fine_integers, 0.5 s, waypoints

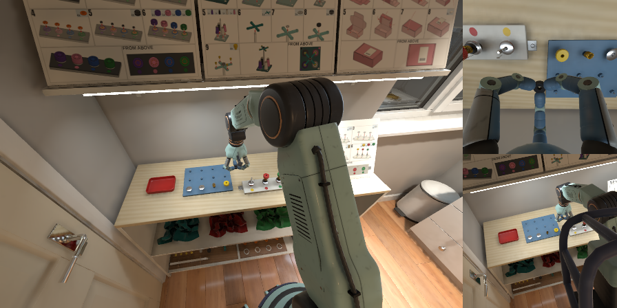R 521 -68 101, 0 0 -100, 73 68 0, 15, tips 0 -16 132, 14 8 132, -13 7 132. Base. Head -25 42. Camera 48 175 666, 67 -31 -67, -42 -91 0
52092,-6753,10089,12466,28805,-51,1497,0,-1629,13201,1354,763,13181,-1263,739,13212,0,0,0,-4349,7321

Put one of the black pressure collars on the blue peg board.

56544,-2867,4889,12366,28807,23,36,0,-1392,13094,960,582,12920,-963,439,13012,21,53,6,-4345,7320
